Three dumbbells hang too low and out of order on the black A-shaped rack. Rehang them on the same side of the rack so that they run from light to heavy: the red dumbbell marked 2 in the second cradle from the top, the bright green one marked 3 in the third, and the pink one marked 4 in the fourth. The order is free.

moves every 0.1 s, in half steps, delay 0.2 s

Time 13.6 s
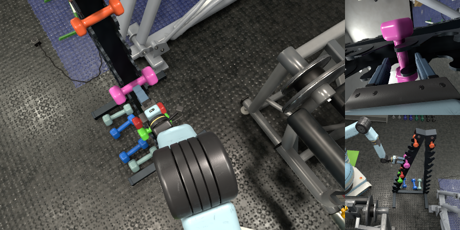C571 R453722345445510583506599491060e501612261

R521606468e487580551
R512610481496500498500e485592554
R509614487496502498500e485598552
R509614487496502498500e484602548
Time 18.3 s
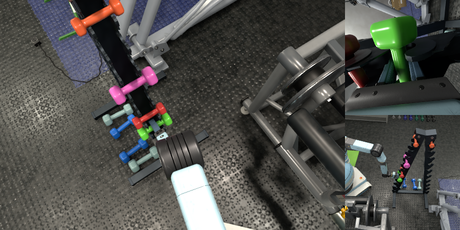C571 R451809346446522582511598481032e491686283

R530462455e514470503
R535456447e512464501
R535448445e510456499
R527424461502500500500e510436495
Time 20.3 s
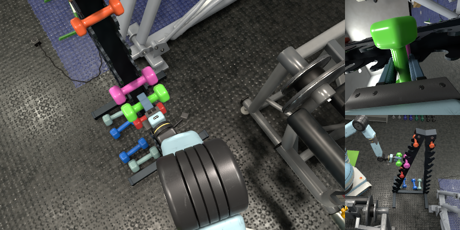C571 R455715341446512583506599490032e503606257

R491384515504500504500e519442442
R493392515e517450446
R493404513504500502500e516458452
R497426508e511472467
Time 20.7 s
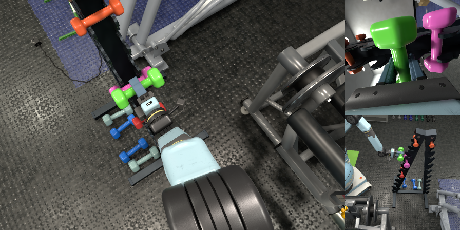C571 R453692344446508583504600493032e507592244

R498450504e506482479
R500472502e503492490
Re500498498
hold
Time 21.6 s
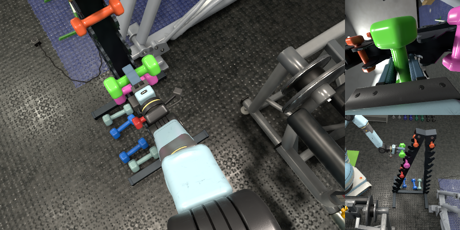C571 R452680346446507584504600494032e509586237

R470516545
R475514538
R483516530
R486518523
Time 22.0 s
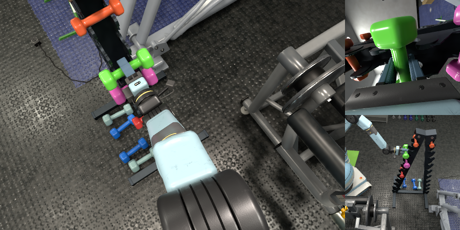C571 R445684355445507584503600494032e505592244

R489518517
R493516511e496520520
R498512504e499516516
R500514502500500500528e499512512
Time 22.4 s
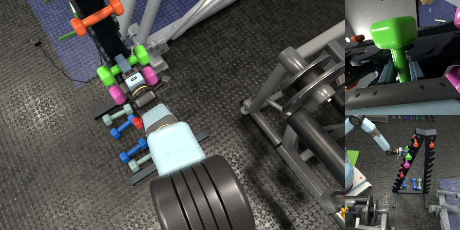C571 R442689361446507584503600494032e502598249

R502506500
hold
hold
hold
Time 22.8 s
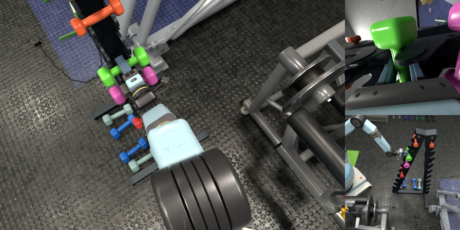C571 R441693362445506584503600494036e502600252

hold
hold
hold
hold
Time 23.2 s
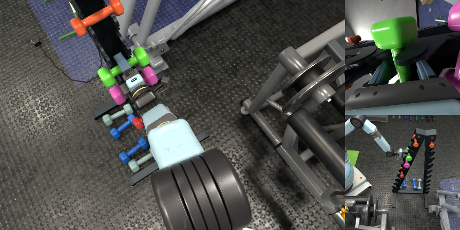C571 R441693362445507584503600494060e502600252

hold
R500500500
hold
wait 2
R509496487
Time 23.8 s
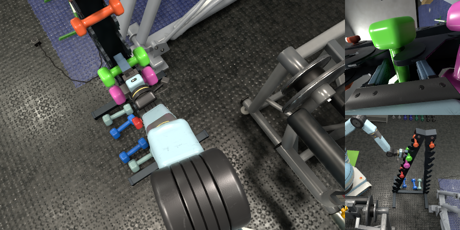C571 R441693362445507584503600494060e502601252

R519496470
R536492449
R548492431
R557494415
R558506410e526470474
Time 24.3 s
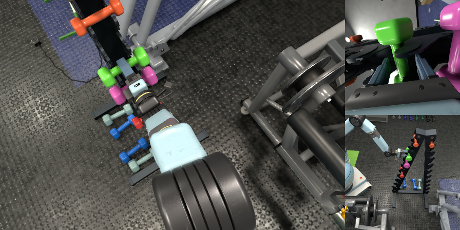C571 R445693356446507584503600494060e503597249

R548540425e514498503
R534580449498500498500e497534536
R519606470e483560560
R513612483496500498500e480574568
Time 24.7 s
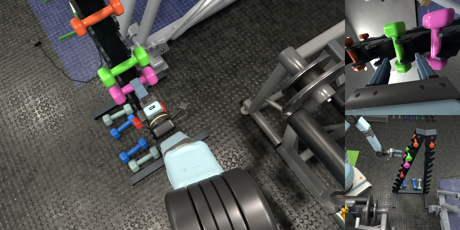C571 R456696339446507584503600494060e508592244

R507616489496500496500e478582568
R507614491e478586566
R507614491496500498500e478592564
R507614489496500498500e481594558
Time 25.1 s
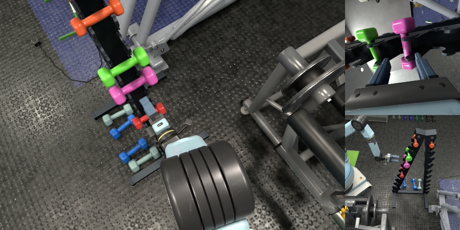C571 R459719334446510583505599491060e504606258

R507612489496500498500e483596554
R507614489498500496500e482600550
R507612491498500496500e484602546
R507612489496500498500e487602539
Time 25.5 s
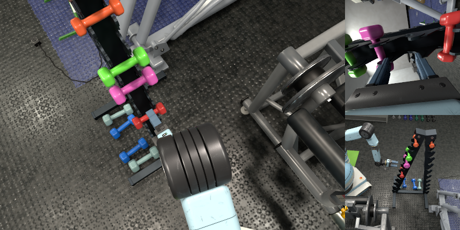C571 R461744332446513583507599489060e500626270

R507604491496500498500e489598533
R507594491e490588527
R505568493498500498500e494566519
R504544496
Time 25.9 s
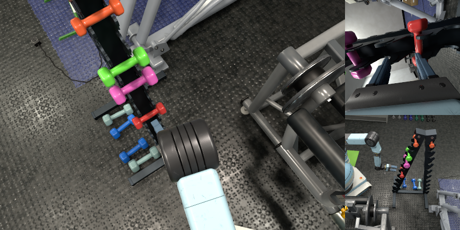C571 R462766330446515583508599487060e497648279

R502518498
hold
hold
hold
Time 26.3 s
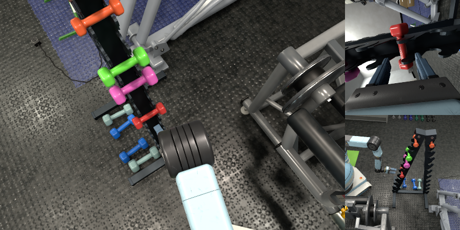C571 R463779329446517583509599486060e496658282

hold
hold
hold
R500496500
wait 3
R495500509
R488502521
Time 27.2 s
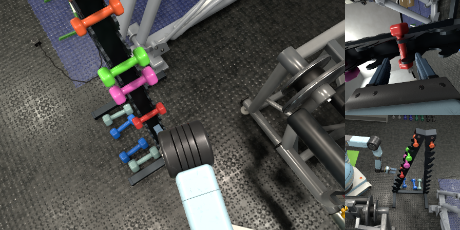C571 R463779329446517583509599486060e496658281

R477504536
R468508549
R461510558e492516501
R459510560e494518503
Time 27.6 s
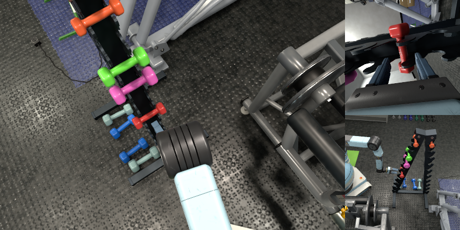C571 R459780335446517583509599486060e495659281

R465508555
R470506547
R479504534
R486502523
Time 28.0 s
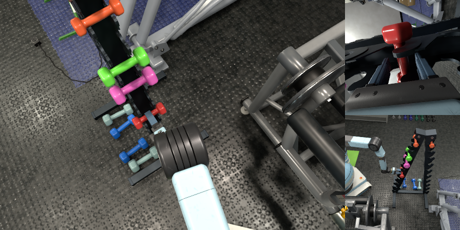C571 R451783347446517583509599486060e493663282

R493500511
R498498504
hold
R502498500500500500460
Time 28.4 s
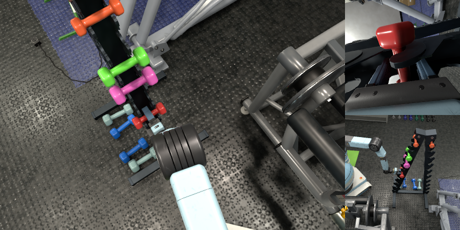C571 R448784351446517583509599486060e491665282

R500496500500500500460
R500496500500500500460
R500496500500500500460
R502498500500500500460
R500498500500500500460
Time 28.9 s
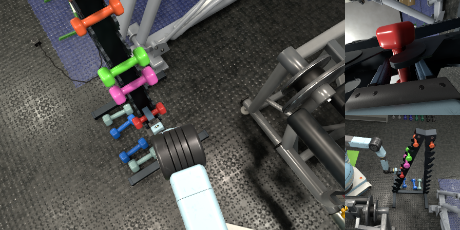C571 R448784351446517583509599486054e491665281

hold
hold
hold
hold
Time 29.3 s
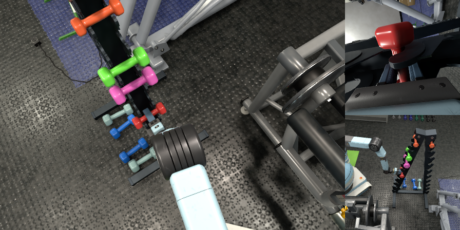C571 R448784351446517583509599486030e491665281

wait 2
R500484500
R502472500
R504460496500500500500
R509458489
R514456481e512462495
R520460472e516464497
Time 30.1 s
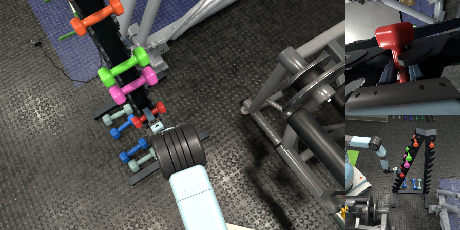C571 R448780351446518582510598485030e491661281

R527462461
R532462453
R535452447
R535442445
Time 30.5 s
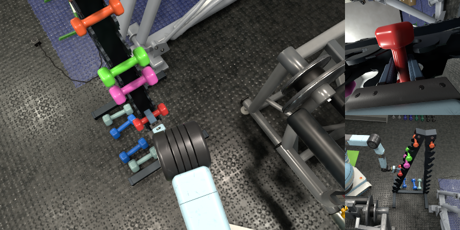C571 R452773345446518582510598485030e494653279

R525416464502500502500e518426478
R509394487e519410468
R497382506504500502500e516402458
R491378515e516404454
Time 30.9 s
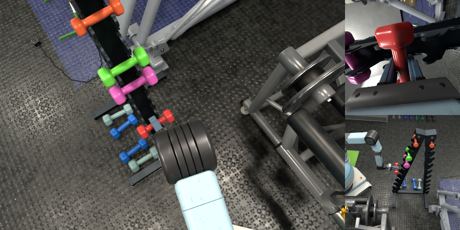C571 R459761335446517583509598485030e497640276

R490378519504500502500
R487378517
R487380517502498504500
R489380517504500504500e523422444
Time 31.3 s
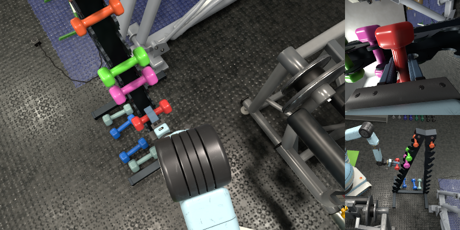C571 R458737337446515583509599487030e500620266

R491382517e525426444
R489380517502500502500
R487378517502498502500
R489380517504500502500
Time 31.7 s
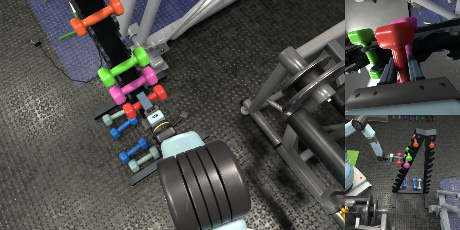C571 R455713341446513583507599489030e504602254

R489380517504500502500e523446442
R489380517504500504500
R491380517
R489382517502500502500
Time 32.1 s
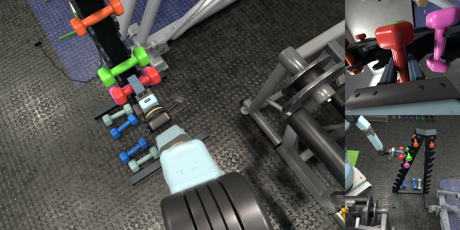C571 R453692344446511583506599491030e508589241

R491388517502500502500
R491400515504500502500
R495424509e516482472
R496448504
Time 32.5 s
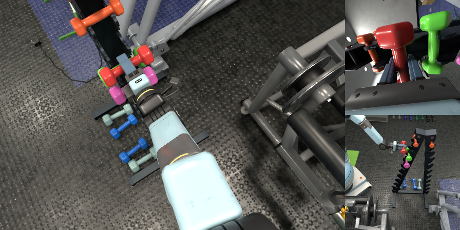C571 R450666349445509583505600493030e512580229

R500472504
hold
hold
hold
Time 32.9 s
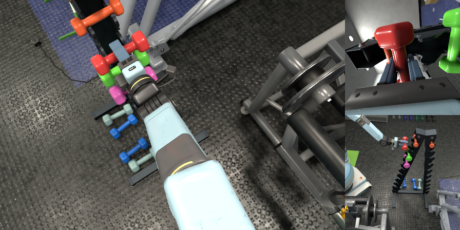C571 R449654350445507583504600494030e514577224

hold
hold
R495498510
R486504523
R475512536
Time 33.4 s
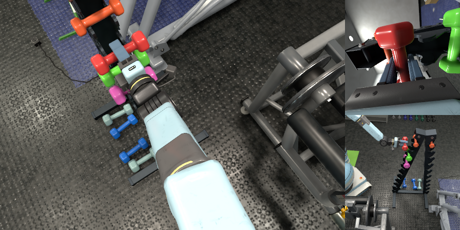C571 R449655350445507583504600494030e514577224

R470512545
R470516545
R473518539
R481520532
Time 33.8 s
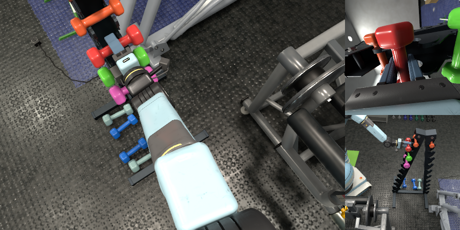C571 R443658359445507583504600494030e511582231

R486520525
R491518517
R495518509
R498516504
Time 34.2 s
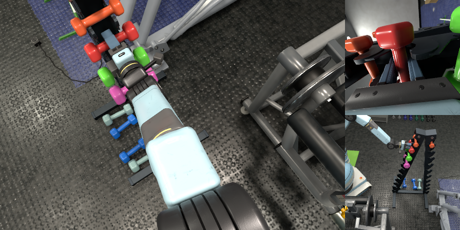C571 R439663365445507583504600494030e507587238

R500514500500500502531
R500508500
R502502500500500500500
hold
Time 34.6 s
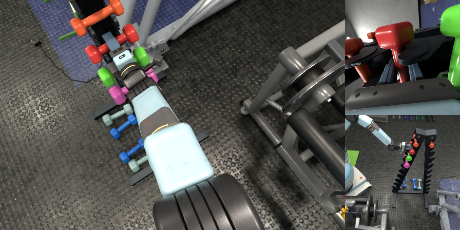C571 R438668366445507583504600494030e505590241

hold
R500500498
hold
hold
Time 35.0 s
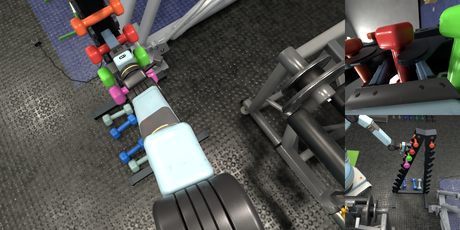C571 R438668367445507584504600494060e505591241

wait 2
R509496489
R518494474
R532492453e524472472
R544492434
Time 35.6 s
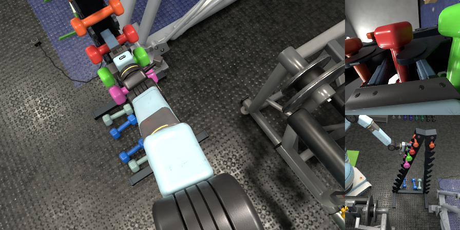C571 R439669366445507583504600494061e505590241

R555488421
R557490415
R557490417
R550490425
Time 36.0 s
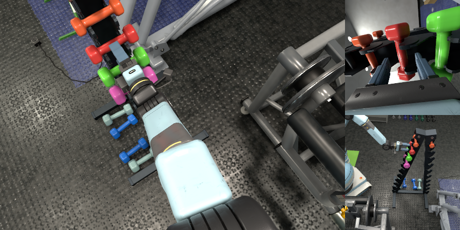C571 R447667353446507584504600494061e510583233

R537492444
R525494466
R513498485
hold
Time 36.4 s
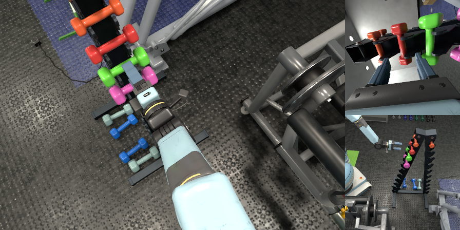C571 R457666337445507584504600494061e515576222

R500498500
hold
hold
hold
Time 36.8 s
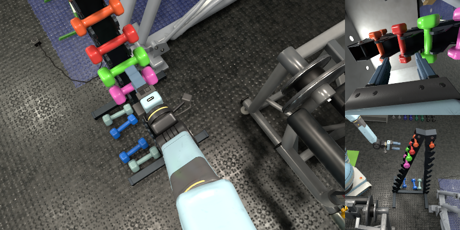C571 R459666335445507584504600494061e516575221

hold
hold
hold
hold
